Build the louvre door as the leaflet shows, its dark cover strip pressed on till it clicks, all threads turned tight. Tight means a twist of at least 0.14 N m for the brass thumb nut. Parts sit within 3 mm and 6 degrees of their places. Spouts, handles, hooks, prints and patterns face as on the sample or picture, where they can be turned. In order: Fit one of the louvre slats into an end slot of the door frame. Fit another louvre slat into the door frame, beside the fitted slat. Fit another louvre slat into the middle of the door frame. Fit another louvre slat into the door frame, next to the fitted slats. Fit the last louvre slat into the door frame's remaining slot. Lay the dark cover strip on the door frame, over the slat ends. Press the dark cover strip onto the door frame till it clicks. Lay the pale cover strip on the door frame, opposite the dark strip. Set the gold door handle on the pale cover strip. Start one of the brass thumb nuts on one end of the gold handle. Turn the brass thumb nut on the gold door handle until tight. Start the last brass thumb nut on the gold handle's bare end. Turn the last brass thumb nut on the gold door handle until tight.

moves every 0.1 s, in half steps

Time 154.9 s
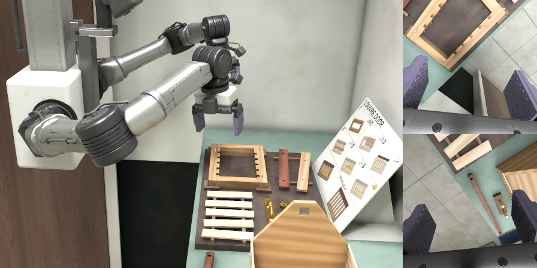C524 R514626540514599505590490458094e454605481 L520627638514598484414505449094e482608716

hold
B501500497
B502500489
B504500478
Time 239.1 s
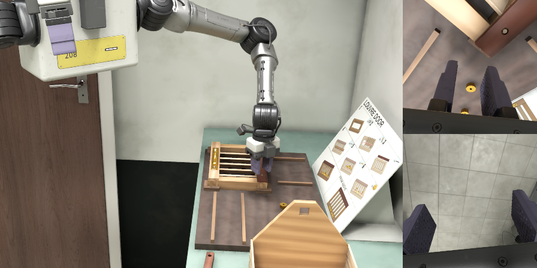C524 R439558471513599493527490404094e355537478 L553687597500600500588500548031e550594665

L566514417500470500500
L563518421500472500500e506528424
L548532438499478498500
L533546459499486498500
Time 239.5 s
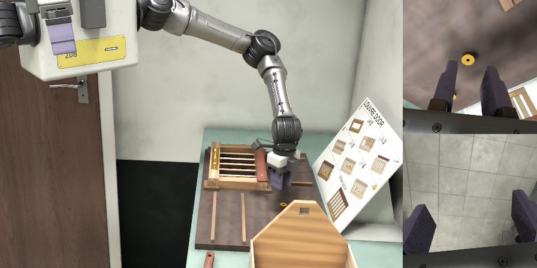C524 R439558471513599493527490404094e355537478 L566691581500600500577500564031e552602649

L515550483
L503540497
L501522502
hold
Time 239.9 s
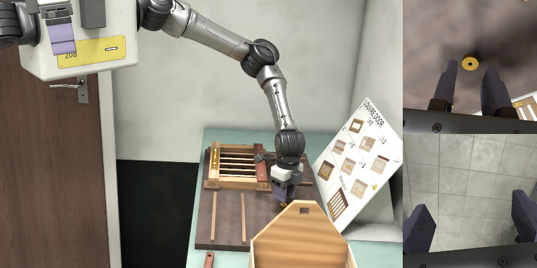C524 R439558471513599493527490404094e355537478 L568699579500600500575500566031e550607644

hold
hold
L498510501
L498520501500498500500
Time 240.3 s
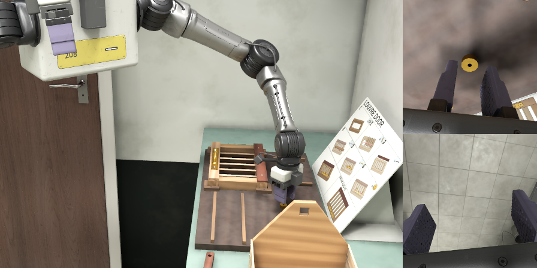C524 R439558471513599493527490404094e355537478 L568700579501600500575500566031e550607644

L498526501
L500526500
L500524500
L500520500
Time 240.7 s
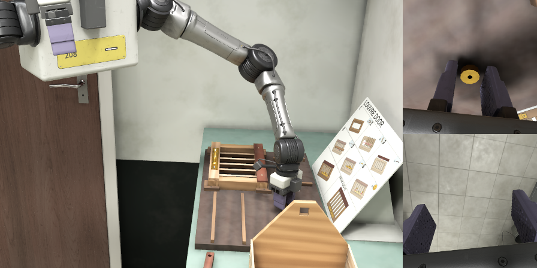C524 R439558471513599493527490404094e355537478 L568706579500600500574500567031e549610642

L500512500
hold
hold
L500500500500500500469
hold
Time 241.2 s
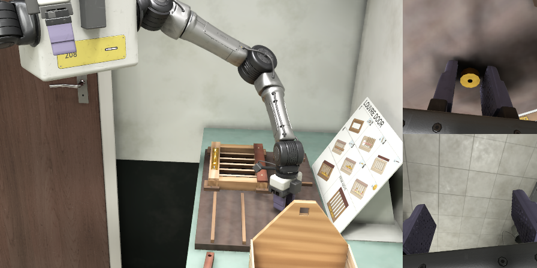C524 R439558471513599493527490404094e355537478 L568707579500600500574500567031e548611641

hold
hold
hold
hold
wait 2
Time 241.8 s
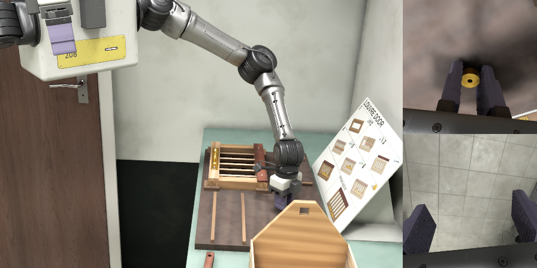C524 R439558471513599493527490404094e355537478 L568707579500600500574500567021e548611641

L500484500
L500464500
L501436502
L498418505500496500500
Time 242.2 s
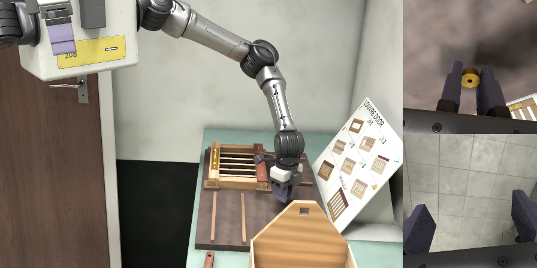C524 R439558471513599493527490404094e355537478 L568697579501600499574500567021e550607645

L481418518500484500500
L458432536501470502500
L438460555501454502500e502464564
L425486567500442500500e495474562
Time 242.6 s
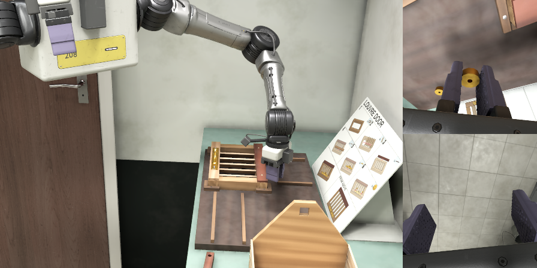C524 R439558471513599493527490404094e355537478 L558685588501600500555500584021e552598656

L417500572500436500500e490480562
L417500572501436502500
L419500571499436503500
L419498571500436500500
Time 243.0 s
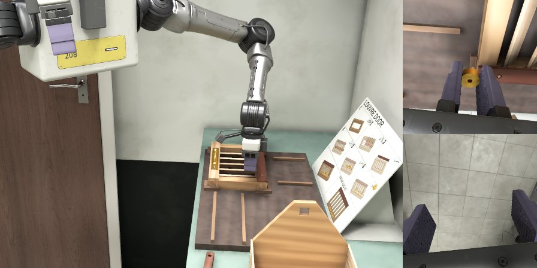C524 R439558471513599493527490404094e355537478 L541685603501600500511500599021e549594669

L417500572500436500500
L421498571500438500500
L422498570500438500500
L425500567500440500500
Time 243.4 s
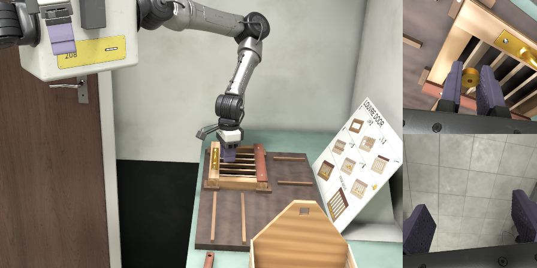C524 R439558471513599493527490404094e355537478 L524684617502600500467500594021e546591679

L437508553498450501500
L454516540500464500500
L476524520501480502500
L490528508
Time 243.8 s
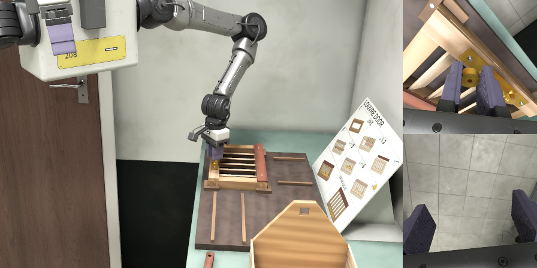C524 R439558471513599493527490404094e355537478 L516688624501600500447500585021e544591682

L498518501500498500500
L500506500
hold
L502500499
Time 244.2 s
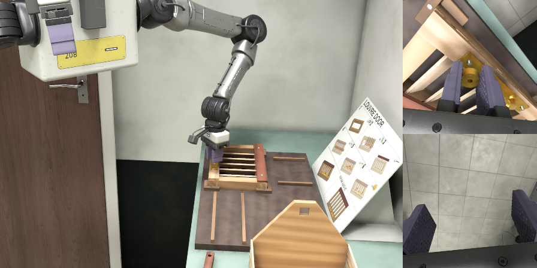C524 R439558471513599493527490404094e355537478 L515690624501600500446501584021e543593682

hold
L500506500
L500512500
L500516500
L502514499
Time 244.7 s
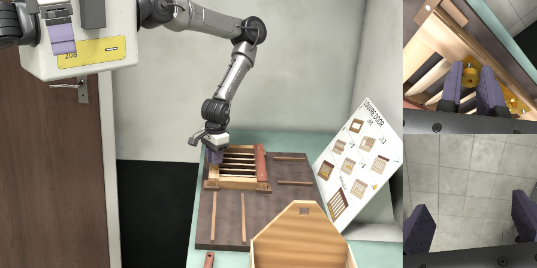C524 R439558471513599493527490404094e355537478 L515692625501600500446500584021e543594681

L502512499
L500510500
L500510500
L499508498501508502500
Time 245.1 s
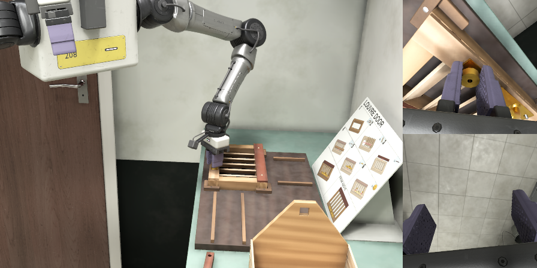C524 R439558471513599493527490404094e355537478 L516694624501600500446501584020e543596681

L500504500501544502500e506496493
L499502498498584501500
L499502498500606500500
L500502500500608500500
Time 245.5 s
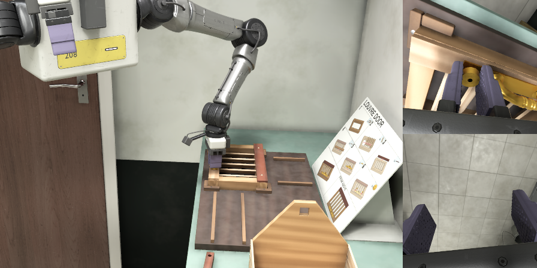C524 R439558471513599493527490404094e355537478 L516695624501600500494500600020e544595679

L500502500500610500500
L498502501500610500500e509492490
L498502501500610500500
L498500501500610500500
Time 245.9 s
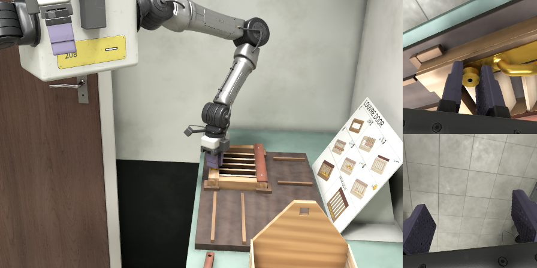C524 R439558471513599493527490404094e355537478 L516695624500600500567500574020e545594677

L501500502500610500500
L501500502500610500500
L501500502500610500500
L501500502500610500500
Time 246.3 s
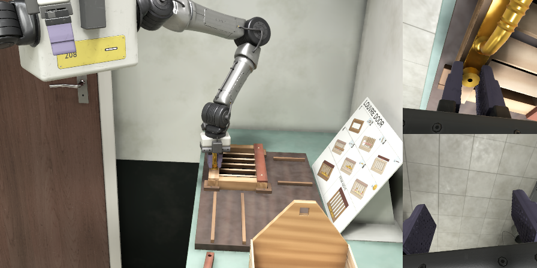C524 R439558471513599493527490404094e355537478 L515695624500600499600500503020e546593676

L501500502500610500500e509492486
L501500502500610500500
L503500501502610499500
L503500501502608499500
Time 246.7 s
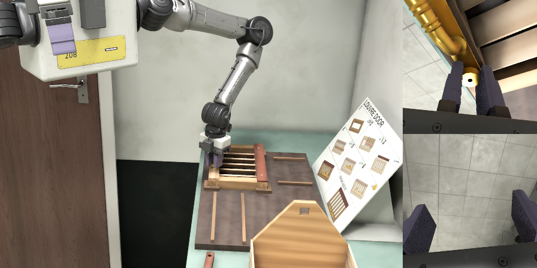C524 R439558471513599493527490404094e355537478 L515695624500600500572500430020e548592673

L503500501500608500500
L503500501500610500500
L503500501500610500500
L503500501500610500500e509492479
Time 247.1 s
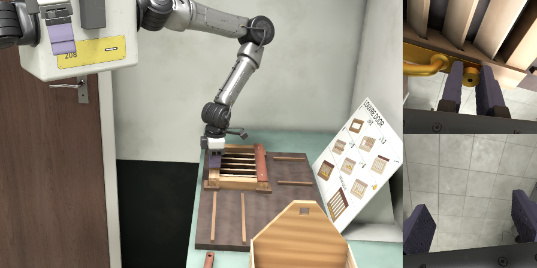C524 R439558471513599493527490404094e355537478 L515695624500600500500500400020e549591672

L502500499500610500500
L502500499502610499500e504498490
L502500499500610500500
L502500499500610500500e500500500
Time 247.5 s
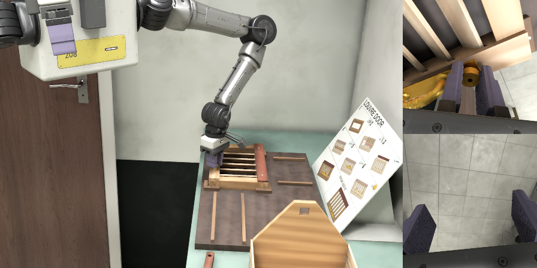C524 R439558471513599493527490404094e355537478 L515695625500600501428500430020e550590669

L501500497500608500500
L501500497500602500500e499502503
L499500498500566500500
hold
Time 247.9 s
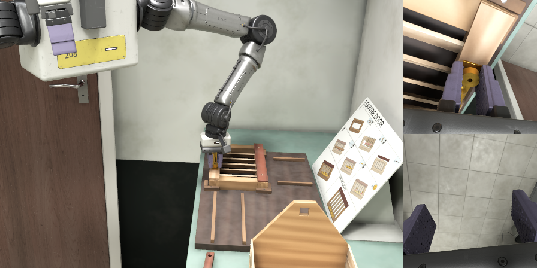C524 R439558471513599493527490404094e355537478 L516695625500600501401500490020e550590669

L499500498500504500500
hold
hold
L499500498500502500510
L499500498500496500506
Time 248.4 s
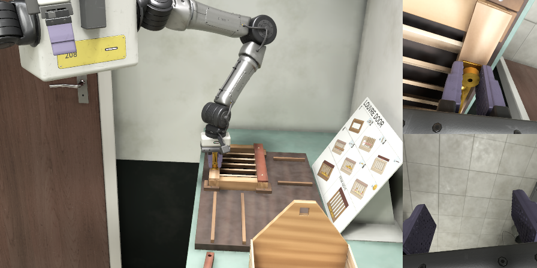C524 R439558471513599493527490404094e355537478 L516695625500600501400500492020e550590669

L499500498500460500500
L500500500500420500500
L499500503502398499500
L501500502502394499500
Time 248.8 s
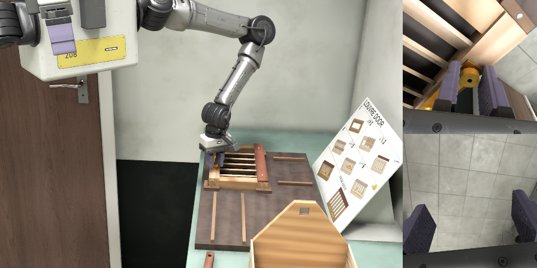C524 R439558471513599493527490404094e355537478 L516695624500600501415501447026e549591671

L500500500500394500500
L500500500500394500500
L500500500500394500500
L500500500500396500500
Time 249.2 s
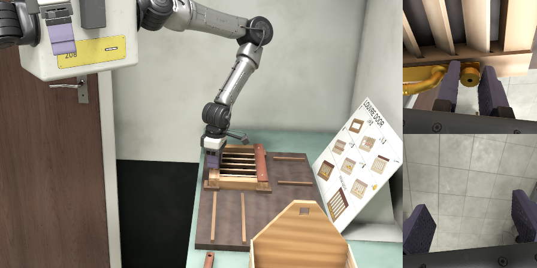C524 R439558471513599493527490404094e355537478 L516695624499600501476501403026e548592674

L500500500499396498500
L500500500499394498500
L500500500500394500500
L500500500500394500500
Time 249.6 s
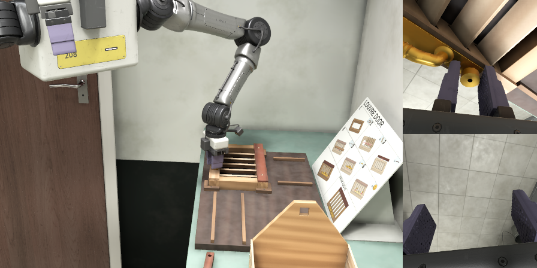C524 R439558471513599493527490404094e355537478 L516695624500600500550500414026e546593676

L500502500500394500500e498502505
L498502501500394500500
L500500500500394500500
L500500500500396500500
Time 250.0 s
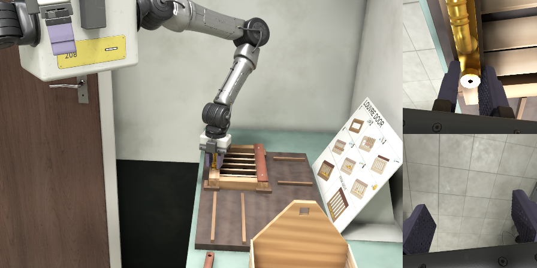C524 R439558471513599493527490404094e355537478 L515695624500600500596500473026e545594678

L500500500500394500500
L500500500500394500500
L500500500500394500500
L500500500500394500500e497502503
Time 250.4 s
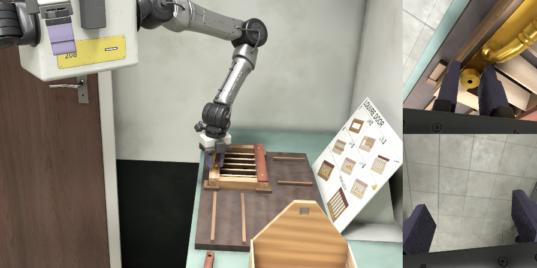C524 R439558471513599493527490404094e355537478 L516695624500600500588500548026e544595680

L500500500500394500500
L501500497500396500500
L500500500500394500500
L500500500499394498500
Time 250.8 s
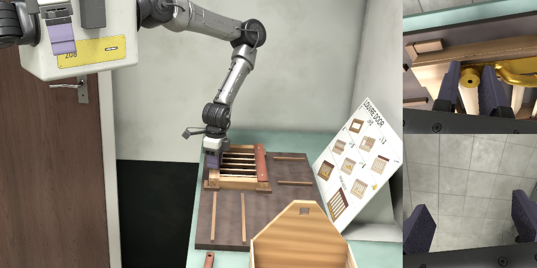C524 R439558471513599493527490404094e355537478 L516695624500600500530500595026e543596681

L500500500499394498500
L500500500500402500489
L500500500500436500500
L500500500500478500500
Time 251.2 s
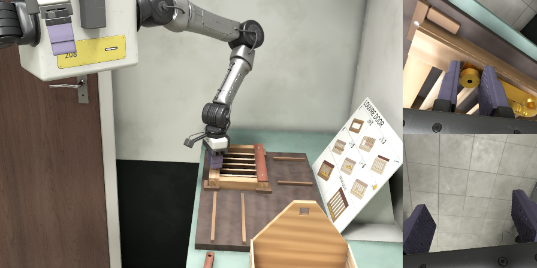C524 R439558471513599493527490404094e355537478 L516695624501600500465500594026e541597682

L500500500500536500500e507494495
L500500500500584500500
L500500500500608500500
L500500500500610500492
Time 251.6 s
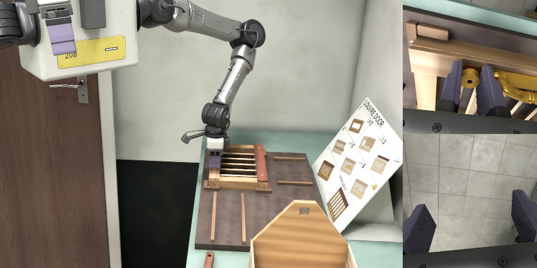C524 R439558471513599493527490404094e355537478 L516695624501600500513500599021e543596681

L500500500500608500500
L500500500500610500500
L500500500501610502500
L500498500501610502500e508492488
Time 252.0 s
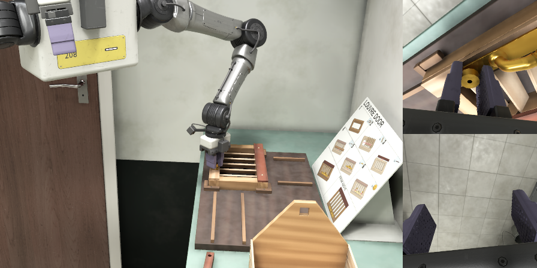C524 R439558471513599493527490404094e355537478 L516695624500600500580500560021e544596680

L500498500500610500500
L500498500500610500500
L500498500500608500500
L500498500500610500500
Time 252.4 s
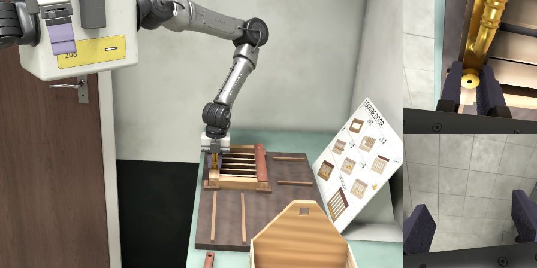C524 R439558471513599493527490404094e355537478 L516695624500600500600500495021e545594678

L500498500500610500500
L500498500500610500500
L500498500500610500500e509492486
L500498500500610500500
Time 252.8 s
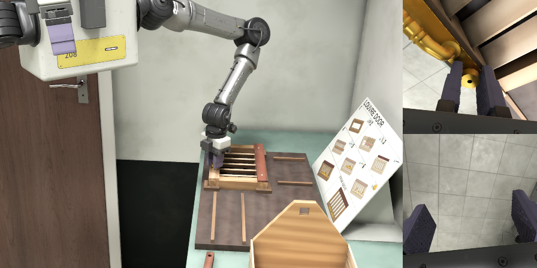C524 R439558471513599493527490404094e355537478 L516695624500600500558500419021e546593676

L500498500500610500500
L500498500500610500500
L500498500500610500500
L500498500500610500500
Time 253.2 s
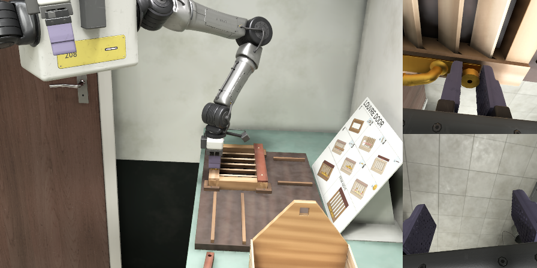C524 R439558471513599493527490404094e355537478 L516695624500600501482501402021e547592674

L500498500500610500500
L500498500500610500500
L500498500500610500500
L500498500500610500500e509492484
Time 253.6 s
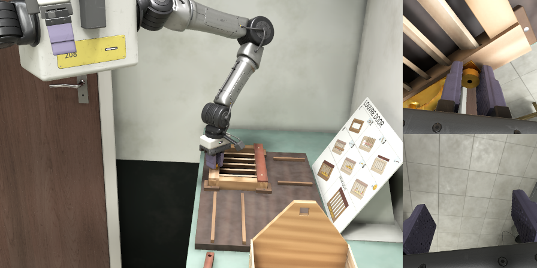C524 R439558471513599493527490404094e355537478 L516695624500600500417501445021e549592672

L500498500500608500500
L500498500500602500500
L500498500500566500500
L500498500502524499500
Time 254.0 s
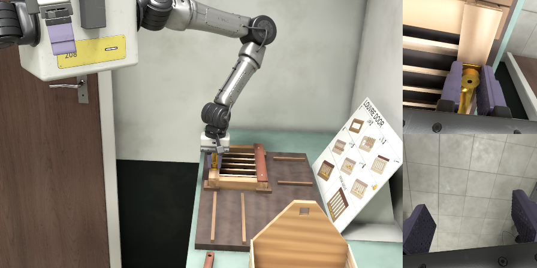C524 R439558471513599493527490404094e355537478 L516695624500600500400500509021e550590669

hold
L500498500500500500500
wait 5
L500496500
hold
hold
L502496499500502500510
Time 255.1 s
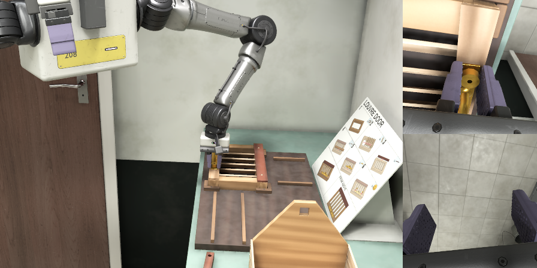C524 R439558471513599493527490404094e355537478 L515695624500600501401500510021e550590669

L502496499500496500505
L500496500500460500500
L500496500500418500500
L499500503500394500500
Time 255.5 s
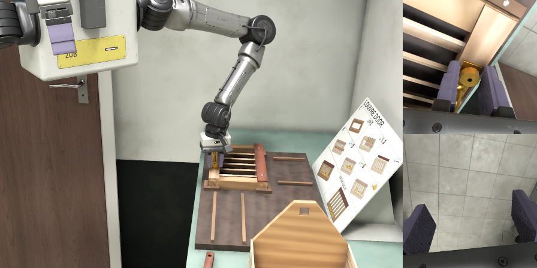C524 R439558471513599493527490404094e355537478 L516695624500600501404500472026e550590671

L501500502500390500500
L500500500500390500500
L500500500500392500500
L500500500500390500500e496504506
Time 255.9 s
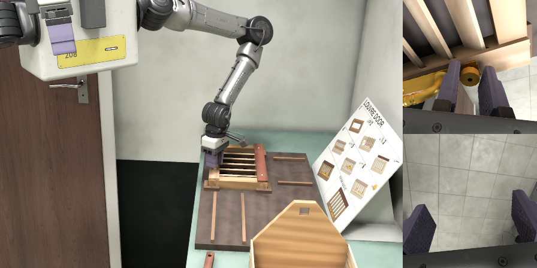C524 R439558471513599493527490404094e355537478 L515695624500600501453500412026e548592674

L500500500500390500500
L500500500500390500500
L498500501502392499500
L500500500502392499500
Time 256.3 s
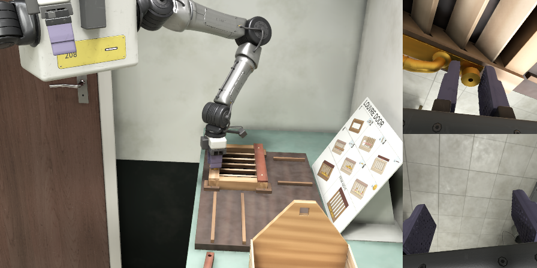C524 R439558471513599493527490404094e355537478 L515695625500600501531501405026e547593675

L499500498500390500500
L500500500500390500500
L500500500500390500500
L500500500500390500500e498500505
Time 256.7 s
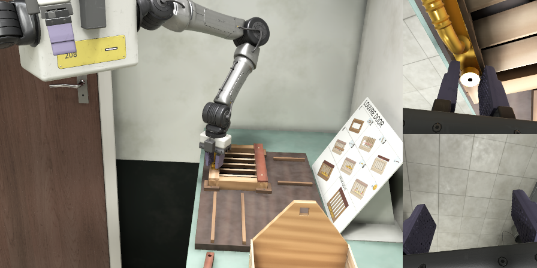C524 R439558471513599493527490404094e355537478 L515695624499600500590501456026e545594677

L500500500500390500500
L502498499499390498500
L500500500500392500500
L500500500500392500500
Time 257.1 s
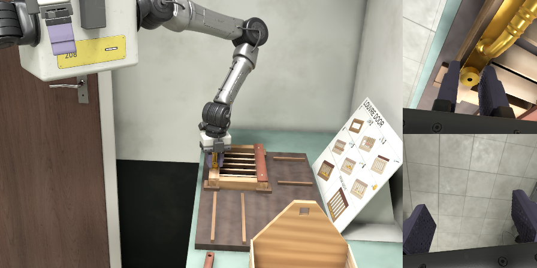C524 R439558471513599493527490404094e355537478 L516695624500600500594501534026e544594679

L500500500500390500500
L500500500500390500500
L500500500500390500500
L499500498500390500500e498502505
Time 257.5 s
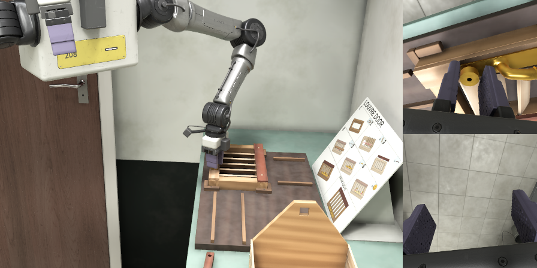C524 R439558471513599493527490404094e355537478 L516695624500600500541500591026e543596681

L499498498500392500500
L500498500500392500500
L499500503500398500489
L498500501500432500500
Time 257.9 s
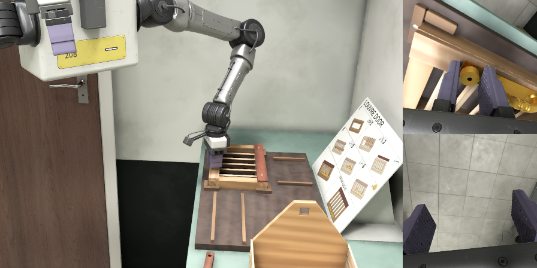C524 R439558471513599493527490404094e355537478 L515694625500600500469500595026e542596682

L500500500500478500500
L502500499500538500500
L500500500500584500500
L500500500500606500500
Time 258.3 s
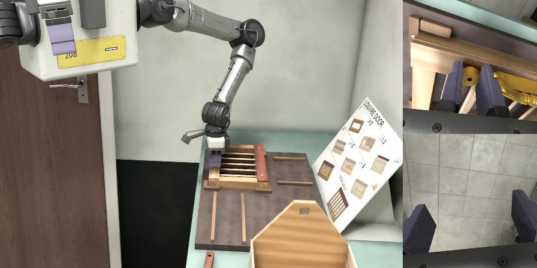C524 R439558471513599493527490404094e355537478 L515694624500600500502500600020e542596682

L500500500500610500493e508494488
L500500500500610500504
L502500499500608500500
L500500500500610500500
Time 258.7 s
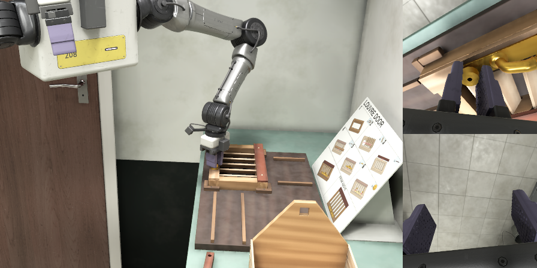C524 R439558471513599493527490404094e355537478 L515694624500600500573500568020e544595680

L500500500500610500500
L500500500500610500500
L499500498500610500500
L499500498500610500500e508494488
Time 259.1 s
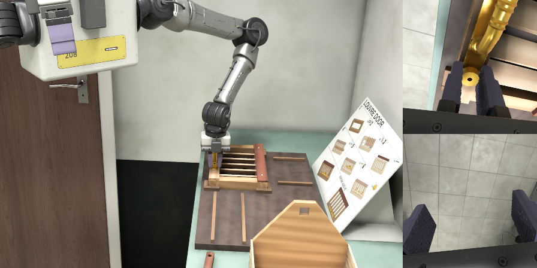C524 R439558471513599493527490404094e355537478 L516694624500600500600500495020e544594679

L499500498500610500500
L499500498500610500500
L500500500500610500500
L500500500500608500500
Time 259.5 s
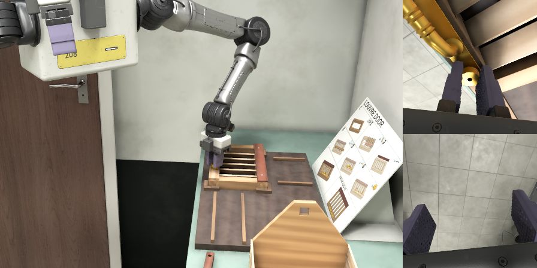C524 R439558471513599493527490404094e355537478 L516694624500600500565500424020e546593677

L500500500500608500500
L498500501500610500500
L498500501500610500500e509494484
L498500501500610500500
